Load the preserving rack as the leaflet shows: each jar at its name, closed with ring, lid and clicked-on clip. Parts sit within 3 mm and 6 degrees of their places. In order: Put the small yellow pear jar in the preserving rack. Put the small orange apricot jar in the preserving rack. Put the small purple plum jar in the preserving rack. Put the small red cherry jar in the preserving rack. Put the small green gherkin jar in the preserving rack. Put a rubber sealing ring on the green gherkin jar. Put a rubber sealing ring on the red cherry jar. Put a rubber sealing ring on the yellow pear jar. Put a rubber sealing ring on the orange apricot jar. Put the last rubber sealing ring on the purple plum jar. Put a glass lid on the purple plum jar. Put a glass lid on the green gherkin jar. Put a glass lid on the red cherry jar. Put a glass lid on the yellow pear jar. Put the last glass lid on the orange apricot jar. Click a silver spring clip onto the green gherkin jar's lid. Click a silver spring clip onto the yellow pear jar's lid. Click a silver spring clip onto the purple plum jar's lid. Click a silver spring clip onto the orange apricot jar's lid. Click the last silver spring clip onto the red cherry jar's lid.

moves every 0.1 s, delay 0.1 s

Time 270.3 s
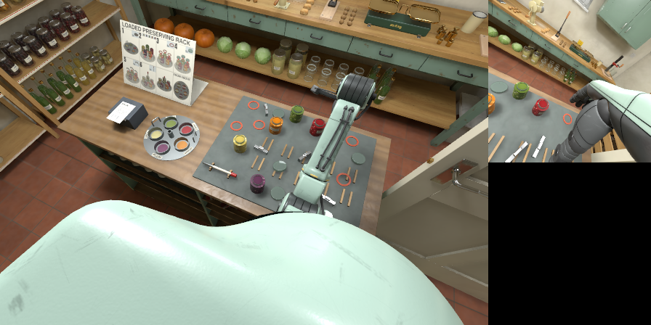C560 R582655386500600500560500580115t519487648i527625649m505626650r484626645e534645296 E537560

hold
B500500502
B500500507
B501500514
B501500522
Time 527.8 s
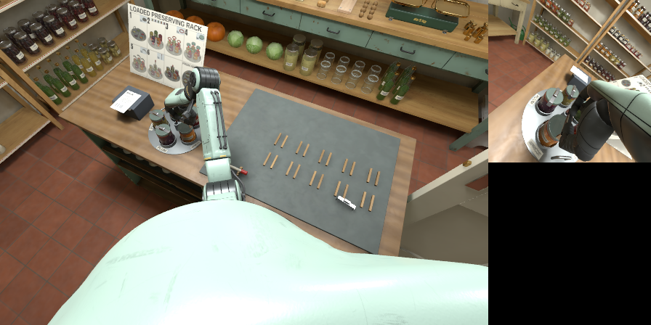C560 R442669396499600501412498547008t523537628i524575630m508554576r487551567e486643307 E483560

hold
hold
R500507500
R501513499499499500500
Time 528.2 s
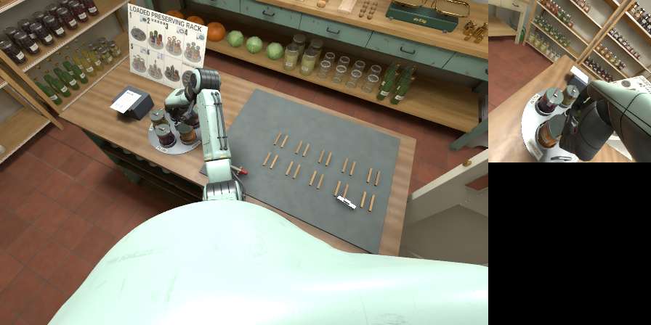C560 R442669397498600502412497547008t522537628i524575631m508554576r487551567e486644307 E483560

R501515499
R500514501
R500516500
R500516500
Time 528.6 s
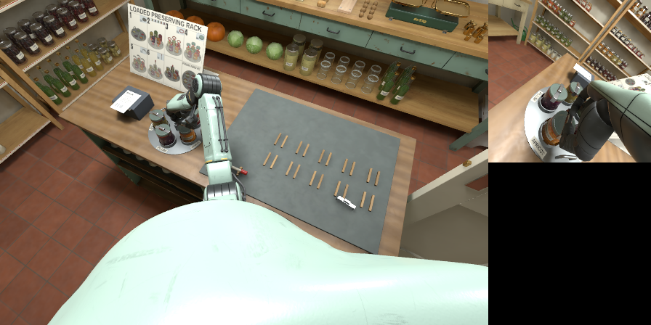C560 R442675396498600501411498546008t522537628i524575631m508554576r487551567e486645306 E483560

R500518499
R500522499
R500522499499500499500
R500520499
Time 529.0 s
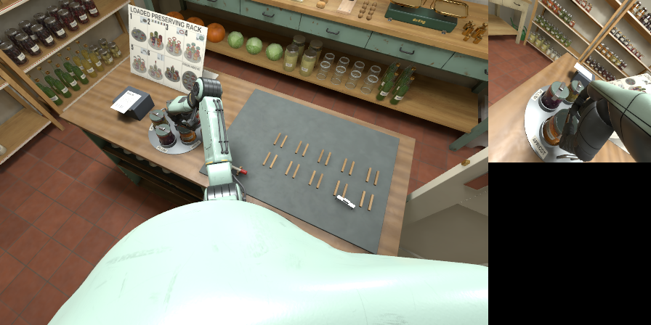C560 R441678398497600502411496546009t522537627i524575629m508554576r487551567e486645307 E483560

R500514500
R500506500
R500500499
R500495499
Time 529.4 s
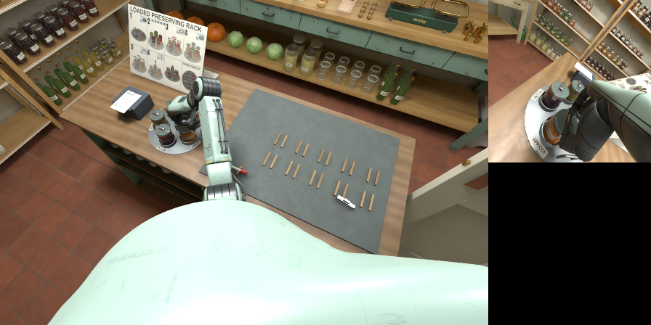C560 R442677397498600501411498546009t522537628i524575629m508554576r487551567e486645306 E483560

R500494499
hold
hold
hold
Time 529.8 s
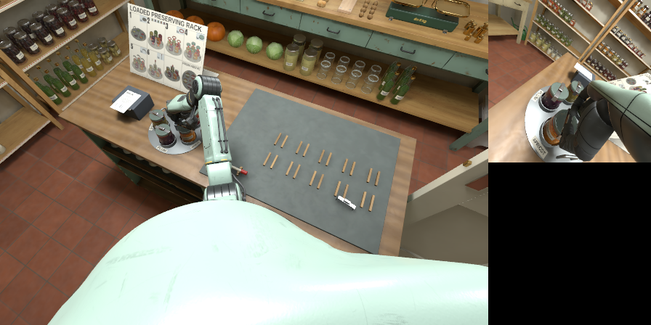C560 R442676396498600501411498546008t522536629i524574631m508554576r487551567e486645305 E483560

hold
R500501500
R500504500t501507497i502493497
Rt500503499i500497499
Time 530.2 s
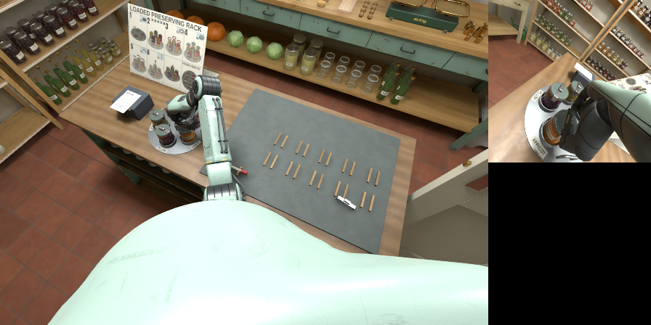C560 R442676396498600501411498546009t522536629i524574631m508554576r487551567e486645305 E483560

Rt500499500i500501500
hold
Rt500499500i500501500
Rt500499500i500501500
Rt500496501i499503500
Rt500495501i499505500
Rt500496500
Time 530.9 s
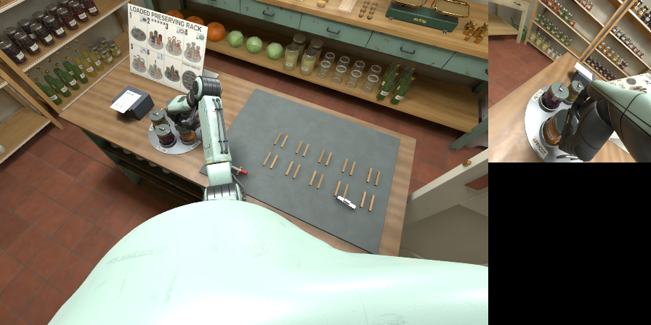C560 R442677396498600501411498546012t522534629i524577631m508554576r487551567e486645305 E483560

Ri499504500
hold
Ri500501500
Rt500501500m500499514r500497512
Rt500502499i500498499m500499513
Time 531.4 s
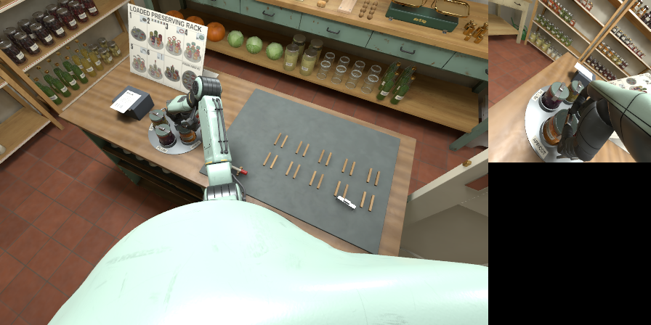C560 R442677396498600501411498546018t522530629i523581630m508554576r487551567e486645305 E483560

Rt501505499i501495499m500499508r500499508
R500499500t501507498i501493498m500500496r500501497
R500491500t500500501i500501501m500500501r500500502
R502483499i500501501
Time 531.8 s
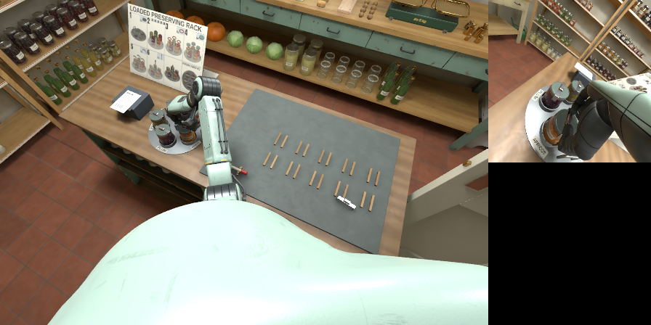C560 R442677396498600501411498546011t523535628i524577629m508552586r487549577e487645305 E483560

R509480496500504500500t499499500i500498500r500499503
R518482491500508500500t500505498i501492498m500500497r500501497
R530489484500511500500t500501500i499500500m500500501r500500501
R541496479500514500500t500500501i500503501r500500502
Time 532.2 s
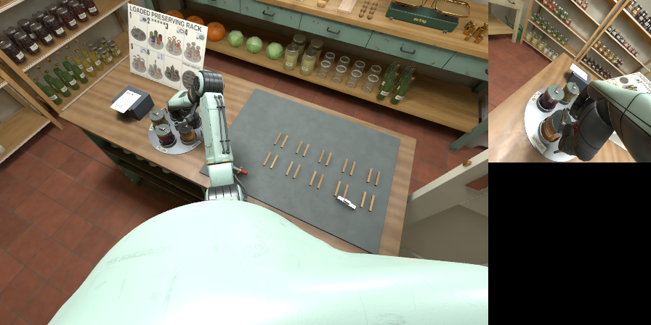C560 R446669394498600502414498552009t522535628i524575629m508552588r487548578e488646304 E483560

R547500477499516500500
R548501476499517500500
R548503476499517499500
R548504475499517499500
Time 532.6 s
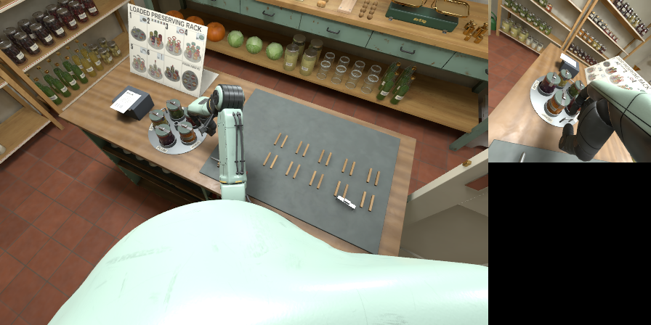C560 R465668385498600502429497570011t522535629i524578630m508552590r487548580e495653291 E483560

R549504475499517499500
R549503475499517500500
R549504476499517500500
R549505476499517499500
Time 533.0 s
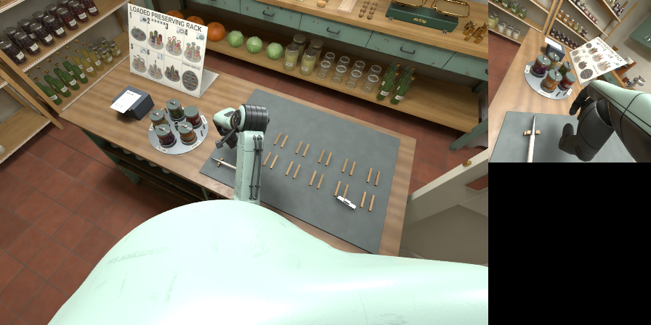C560 R486669374498600502449497586011t522535629i524578630m508552590r487548580e500659277 E483560

R548505476499517499500
R548505476499517499500
R549505476499517499500
R549505476499517499500
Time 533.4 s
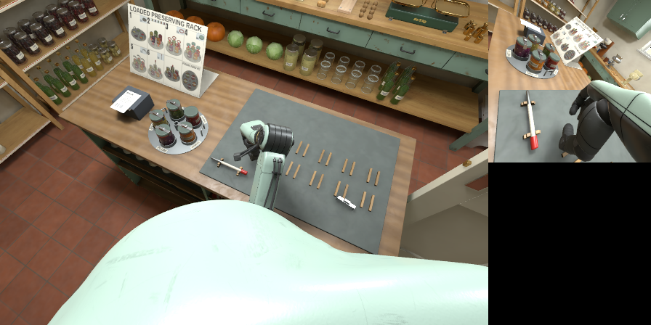C560 R507671363498600502473497596011t522535629i524578630m508552590r487548580e501661265 E483560

R549505476499517499500
R549505476499517499500
R548505476499517499500
R548505476499517499500
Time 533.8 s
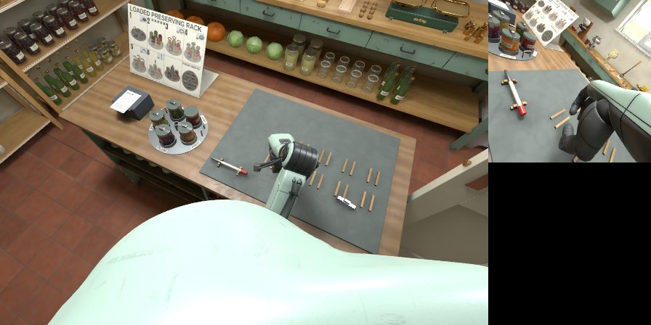C560 R529673353499600502498498600011t522535629i524578630m508552590r487548580e501662257 E483560

R549505476499517499500
R549504476500517498500
R549504476500517498500
R549504475499517499500
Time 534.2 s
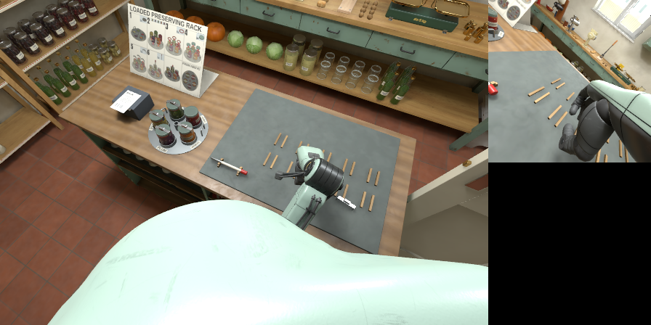C560 R550675342500600502523498597011t522535629i524578630m508552590r487548580e501663253 E483560

R549503476499517499500
R549502476499518499500
R549501476499518499500
R548502476499517499500
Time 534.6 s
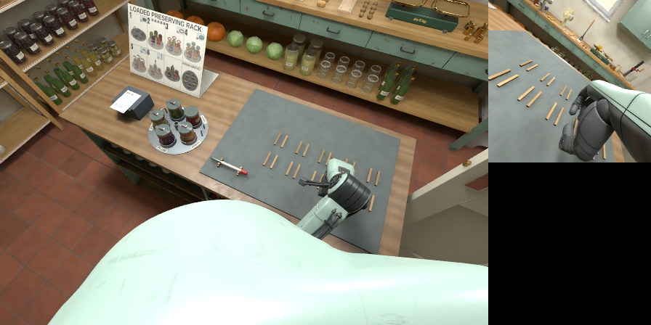C560 R571676331500600502548498588011t522535629i524578630m508552590r487548580e504663254 E483560

R544503478499515499500
R538504482499513499500
R526508487499510499500
R515512493500507499500
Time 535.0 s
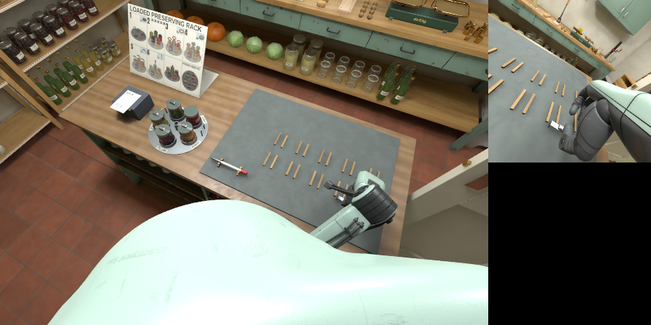C560 R590677322500600501566499575011t522535629i524578630m508552590r487548580e509662256 E483560

R506509497
hold
hold
hold
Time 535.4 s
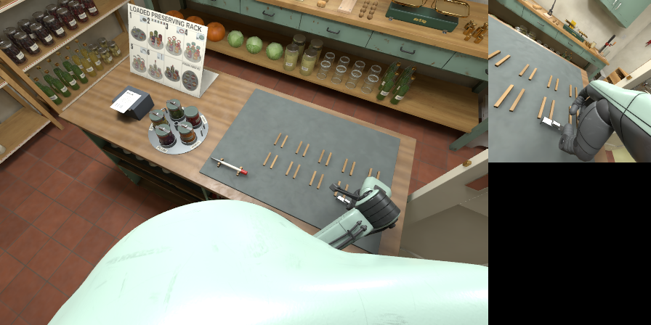C560 R594680320501600502571498571011t522535629i524578630m508552590r487548580e509662255 E483560

R498507502499499500500t500502500i500499500
R496514504500497500500t500501500r500500499
R495519505500497500500t500503499i500497499m500500498r500500498
R496520504500498500500t500502500i500498500m499500500r500500499
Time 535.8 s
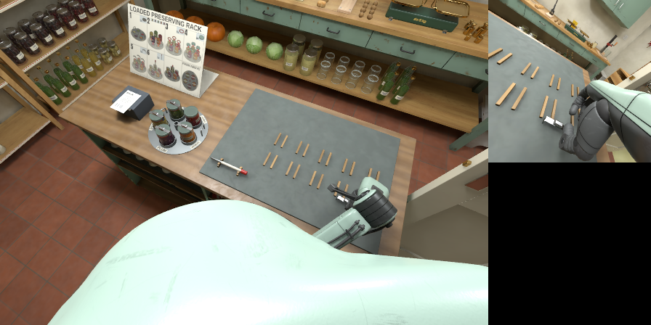C560 R593683321501600501569499572009t522536629i524577630m508552590r487548580e508662255 E483560

R498517502t500501499
R499511500t500499501m500500501r500500501
R500505499t500499500
R500502499t500502499i500497499m500500498r500500499
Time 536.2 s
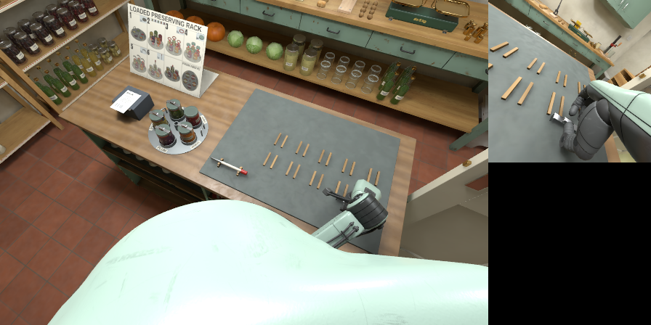C560 R592690322501600501568499573007t522538628i524575630m507552589r487548579e505662253 E483560

Rt500500499i499500500m500500501r500500501
Rt500502499i500498499m500500499r500500499
Rt500500501i500499501m500500501r500500501
Rt500503501i500496501
Rt500503501i500496501
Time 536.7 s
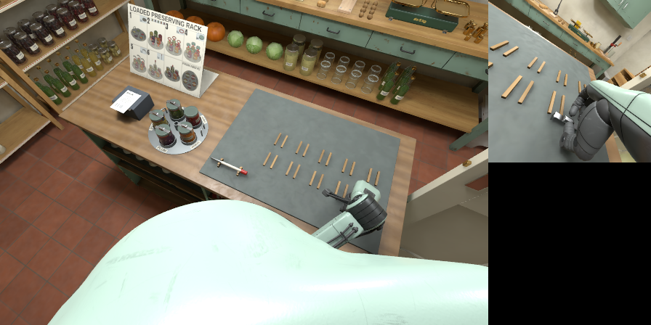C560 R592691321501600501568499573005t522538628i524574630m508552589r487548579e505662253 E483560

Rt500504500i501495500
Rt500504500i501494500
Rt500499500i501497500
Rt500501499i500498498r500500499
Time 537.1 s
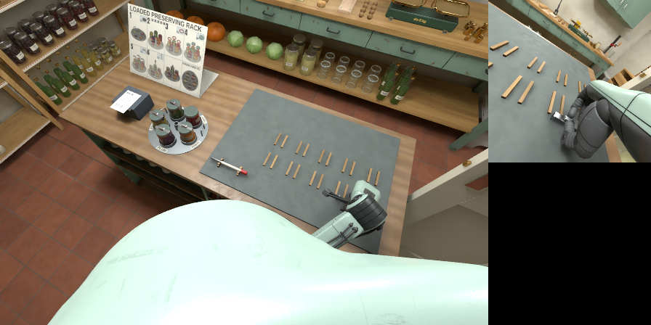C560 R592691321501600501568499573000t522541629i525569631m508552589r487548580e505662253 E483560

Rt501504497i501496496m500500497r500500497
Rt501507496i501495496m500500496r500500496
Rt501506497
Rt500506498i500494498m500500496r500500497
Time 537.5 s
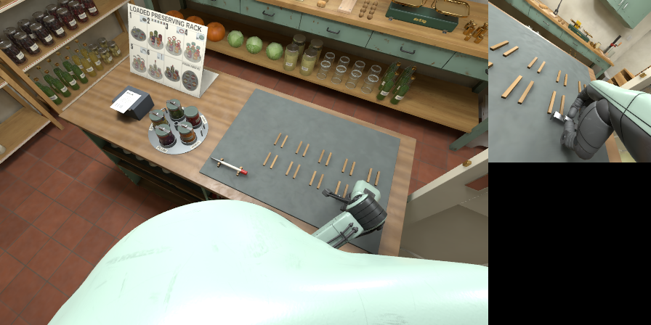C560 R592691321501600501568499573000t523542628i525568630m508552587r487549577e505662253 E483560

Rm500500496r500500497
Ri501494497m500500496r500500497
Rm500500496r500501497
R499499501m500500496r500501497
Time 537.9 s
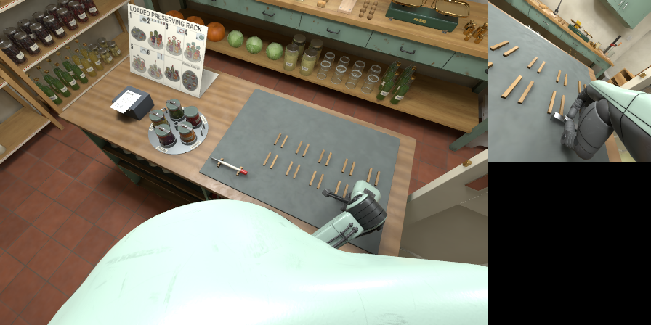C560 R592691321501600501568499573000t522542628i524568631m508552582r487549573e505662253 E483560

R497492502500499500500
R492486505m500501497r500501497
R481488513500499499500
R468493521
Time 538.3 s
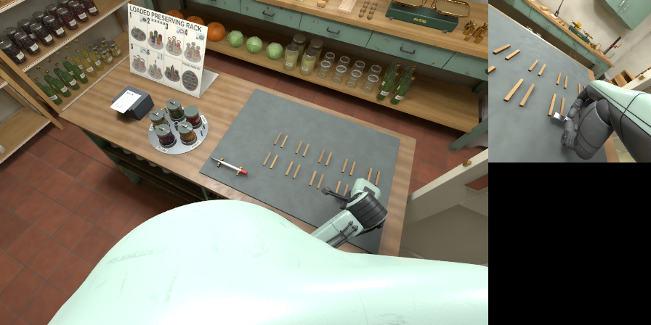C560 R590688323501600501567498574000t522542628i524568631m508553578r487550570e505662254 E483560

R459496526500498500500m500501499r500501498
R457497528
R456497529501498500500
R456496529501498500500
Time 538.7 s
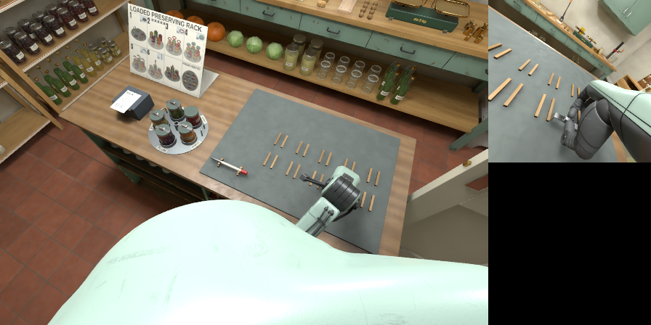C560 R574685333502600501566498575000t522542628i524568631m508554576r487551567e500663252 E483560

R456495529501498501500
R455494529501498501500
R456493529501498500500
R456492529501497500500
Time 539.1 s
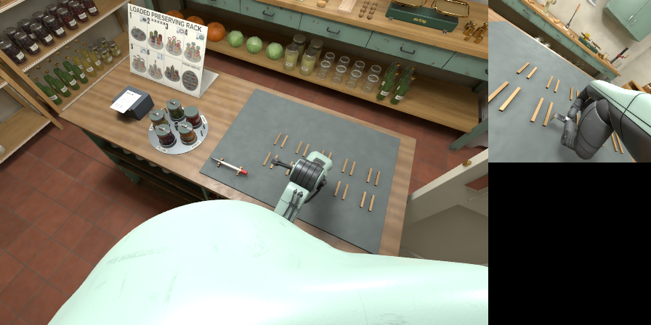C560 R554683346503600502564497577000t522542628i524568631m508554576r487551567e498663251 E483560

R457491529
R457490529500498501500
R456490528500498501500
R456490529501497501500
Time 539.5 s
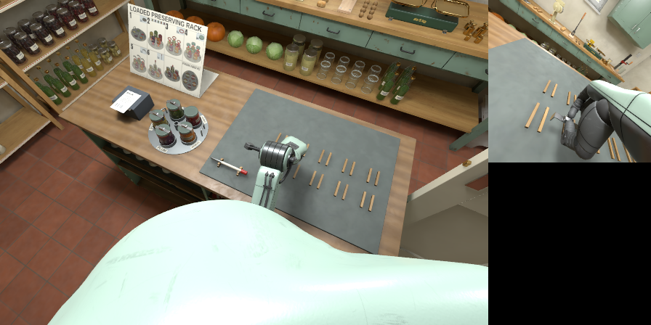C560 R535679359503600502562496579000t522542628i524568631m508554576r487551567e499663257 E483560

R457490529
R457489528500498501500
R457489528500498500500
R456489529501498500500
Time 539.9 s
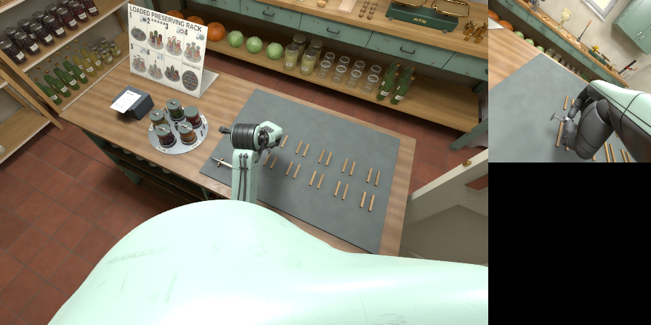C560 R516675371503600503559496580000t522542628i524568631m508554576r487551567e497661268 E483560

R456490529501498501500
R457490529501498501500
R456491528500498500500
R456492528500497500500
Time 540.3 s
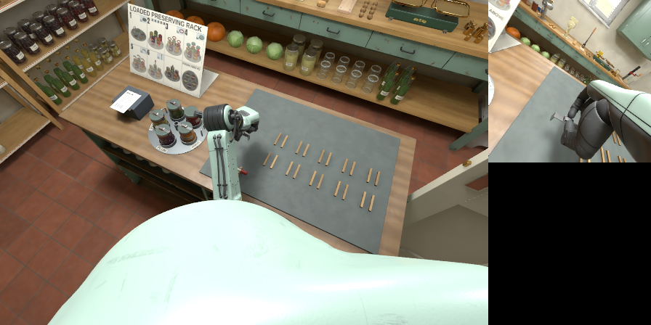C560 R497670384503600504557495582000t522542628i524568631m508554576r487551567e492657281 E483560

R456492529
R457492529501498500500
R456494529501498500500
R456495529501498500500
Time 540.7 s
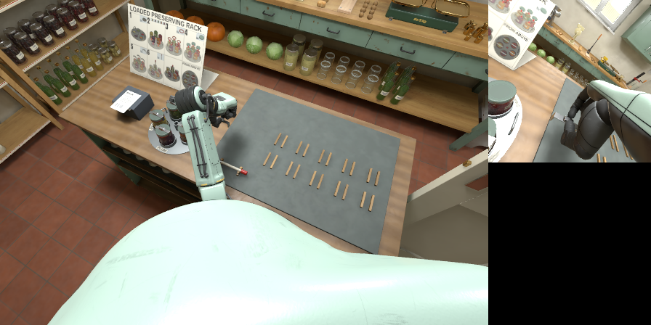C560 R477667397504600504555495584000t522542628i524568631m508554576r487551567e483651294 E483560

R456496529501498501500
R457498528501498501500
R461500525501498500500
R467503522501498500500
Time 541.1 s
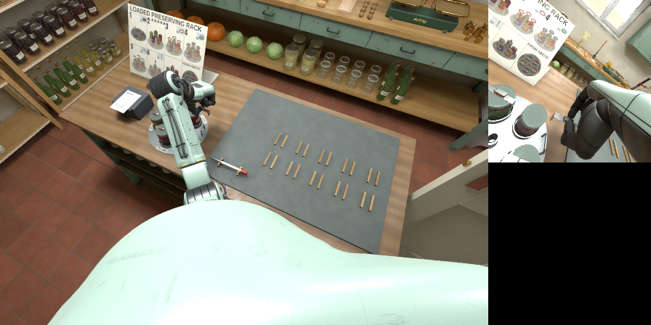C560 R458665410504600504552495585000t522542628i524568631m508554576r487551567e473642305 E483560

R478508515
R488511508
R496508503
hold
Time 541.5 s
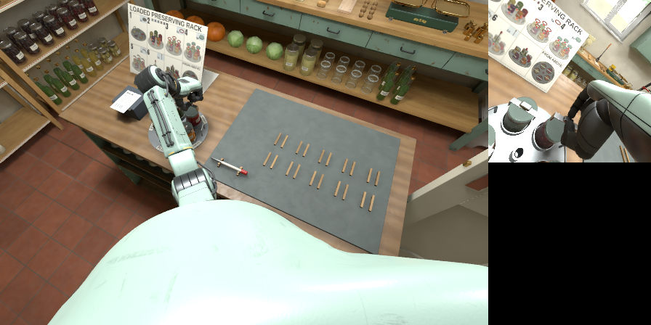C560 R448668416505600504551494586000t522542628i524568631m508554576r487551567e468636310 E483560

hold
R500506499501500501500
R499511498501500502500
R499514498t502506498
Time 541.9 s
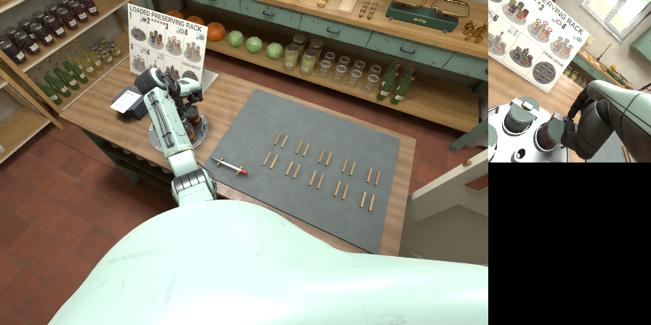C560 R447670417504600505551494586000t522542628i524568631m508554576r487551567e468637310 E483560

R500514499
R500513500
R500510500
R500506500
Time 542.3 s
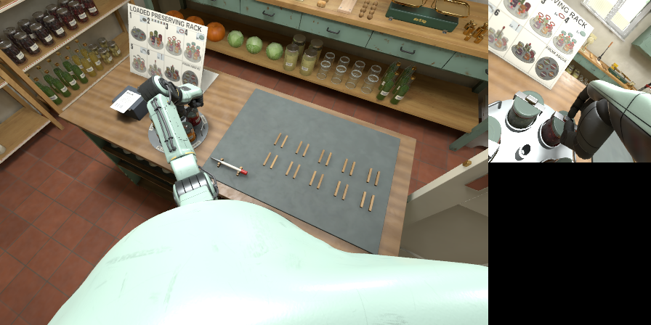C560 R447676416502600505551494586000t523542628i525568631m508554576r487551567e469638308 E483560

hold
hold
R500509500t501511495i502489494m500499501r500500501
R500514499t502518491i503483490r500500502
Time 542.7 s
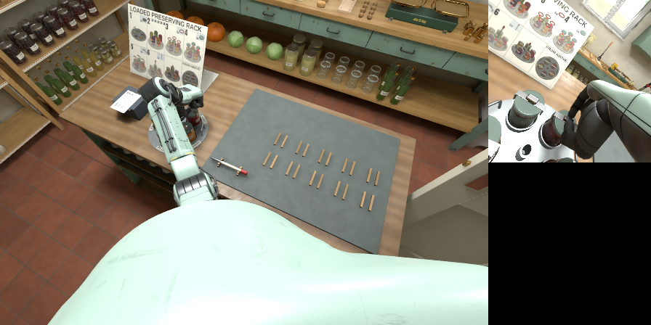C560 R446676417502600506551494586000t523542628i525568630m508554576r487551567e469639309 E483560

R500517499t503520490i504481489r500500501
R500519499t502520491m500501500
R500519500m500501499r500500499
hold
